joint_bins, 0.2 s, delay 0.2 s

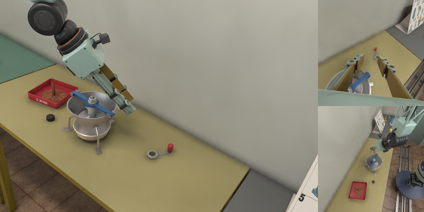R joints -20 41 135 -111 38 -6, 683 35 190, 45 -45 -77, -70 -72 1, 57. Torso joints 166. Camera 71 -469 714, 71 44 -55, 59 -80 12

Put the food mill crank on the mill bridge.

146 140 133 81 143 144 82 128
